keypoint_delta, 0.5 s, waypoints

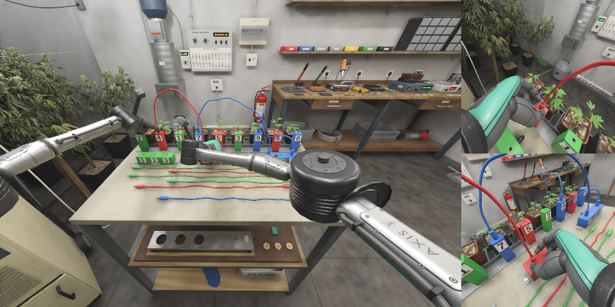R -104 377 547, -36 69 62, 85 -2 52, 11, tips 15 28 124, 18 66 126, 7 44 66, -10 42 57, -22 40 53. L -348 317 646, 37 68 63, 86 -1 -50, 12, tips 13 -29 124, 16 -66 125, 6 -46 66, -10 -41 57, -22 -40 52. Base. Head 0 28. Camera 450, 0 58 81, 100 0 0

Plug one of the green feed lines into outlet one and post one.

R549419446529541456530532470t500499500i498500499m500499508r500497507l500500506 L528440396478538463476530475t502501500i500499500m500501506r500500509l500501507 B500500500
